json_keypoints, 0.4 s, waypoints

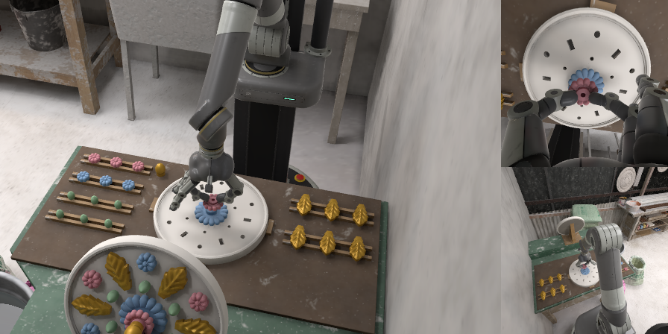R 543 -68 875, 1 1 -100, 9 -100 0, 17, tips 0 -23 158, 30 98 175, 0 17 160, -30 102 174. Camera 1484 138 1959, -70 -8 -70, -16 99 4
{"arm": {"points": [541.3, -69.0, 995.1, 541.0, -49.8, 875.2, 544.2, -86.8, 875.0], "thumb": [0.0, -23.4, 158.2], "index": [30.3, 98.4, 175.4], "middle": [0.0, 17.1, 160.4], "ring": [-30.3, 101.6, 174.2]}}

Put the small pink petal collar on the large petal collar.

{"arm": {"points": [527.6, -77.1, 995.1, 526.8, -65.3, 875.2, 528.7, -87.6, 875.1], "thumb": [0.0, -16.4, 154.9], "index": [30.3, 98.3, 175.5], "middle": [0.0, 6.3, 155.2], "ring": [-30.3, 107.5, 169.9]}}
